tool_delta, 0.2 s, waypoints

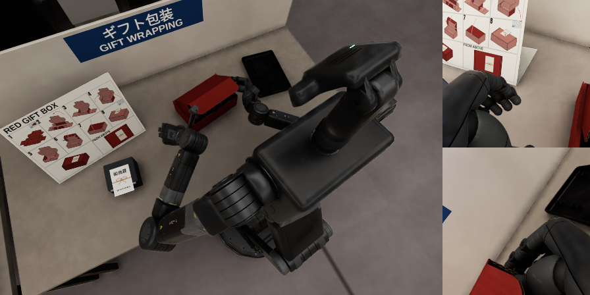R 43 903 701, -85 18 49, 52 13 85, 0, tips 15 38 124, 21 51 125, 4 54 125, -13 54 121, -27 50 108. L -168 883 452, 8 87 49, 98 1 -18, 56, tips 15 -11 124, 21 -82 125, 4 -82 125, -13 -83 121, -27 -86 109. Base. Camera 1818, 1 92 39, 100 -1 0

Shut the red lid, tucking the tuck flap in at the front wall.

R494498500502497502500t507529487i499489496m500491495r502493498l500499500 L497486501474468516505t500503500i500497500m500497500r500497500l500498500 B500500500
